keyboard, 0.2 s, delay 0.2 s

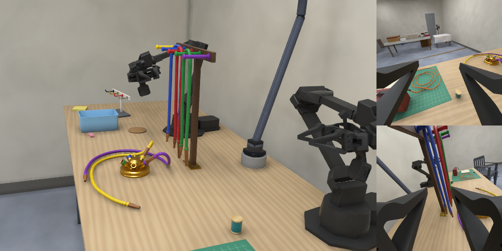R -134 265 1476, 55 6 -83, -83 19 -53, 38. L 291 272 777, -99 13 -8, -6 16 99, 66. Camera 570, 1 30 95, 100 -4 0

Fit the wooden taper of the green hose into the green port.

R> d1 f9 s20 k8 q5 j6 x5
